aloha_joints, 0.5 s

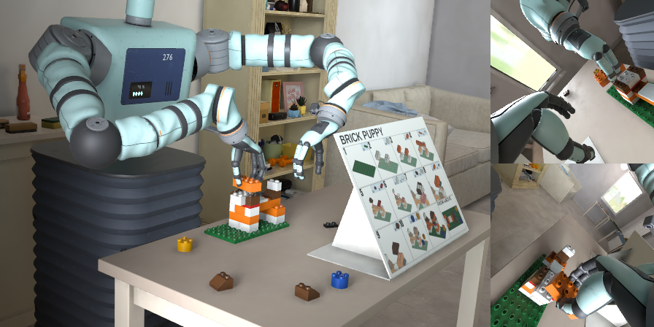R joints 63 35 -58 119 83 -80 30, 377 37 128, 1 -1 -100, 18 98 0, 25, tips 13 20 104, 17 58 105, 3 57 105. L joints 89 59 -85 95 137 -56 -36, 499 99 160, 0 0 -100, 4 100 0, 58, tips 13 -4 104, 18 -75 105, 4 -75 105. Torso joints 217. Base. Camera 1219 -1027 467, -61 76 -22, 77 63 5
[1.562, 1.025, -1.484, 1.664, 2.386, -0.986, -0.635, 0.72, 0.013, -0.004, 0.104, 0.018, -0.075, 0.105, 0.004, -0.075, 0.105, 1.093, 0.611, -1.015, 2.070, 1.452, -1.388, 0.528, 0.31, 0.013, 0.020, 0.104, 0.017, 0.058, 0.105, 0.003, 0.057, 0.105, 0.217, 0.000, 0.000, 0.000]

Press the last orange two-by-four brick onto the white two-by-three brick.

[1.561, 1.026, -1.484, 1.665, 2.386, -0.985, -0.635, 0.72, 0.013, -0.004, 0.104, 0.018, -0.075, 0.105, 0.004, -0.076, 0.105, 1.105, 0.542, -1.054, 2.025, 1.498, -1.367, 0.391, 0.13, 0.015, 0.053, 0.090, 0.017, 0.040, 0.098, 0.004, 0.042, 0.099, 0.217, 0.000, 0.000, 0.000]
